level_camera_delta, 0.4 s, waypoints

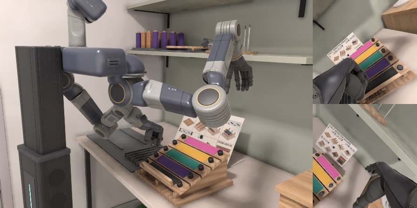R 297 151 981, 0 100 0, 66 0 75, 96, tips 15 -12 123, 21 106 124, 4 106 125, -13 107 122, -28 104 102. L 8 413 1033, 13 99 5, -83 14 -53, 0, tips 21 -44 80, 17 -48 125, 6 -43 74, -10 -40 66, -23 -39 60. Base. Camera 604, 0 21 98, 100 -2 0

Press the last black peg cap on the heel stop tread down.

R499500499500500500500 L473492538493503510500t500501500i500500500m500500500r500500500l500500500 B500500500
